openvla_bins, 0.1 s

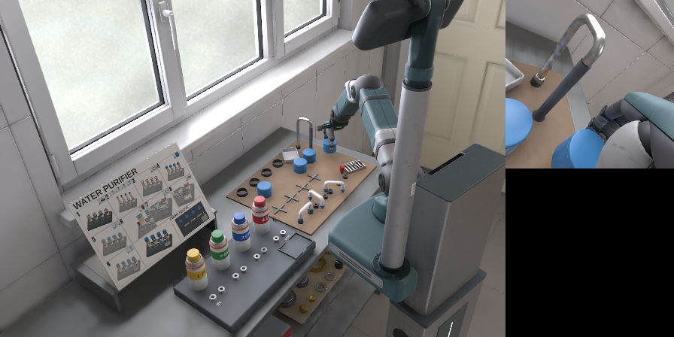R 324 -105 2036, 6 82 58, -10 -57 82, 48, tips 15 15 124, 21 79 125, 3 78 125. Base. Camera 1166, -6 -82 -57

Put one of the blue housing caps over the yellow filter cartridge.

119 131 114 127 125 125 90 128 128 128 128 128 128 128 128 128 128 128 128
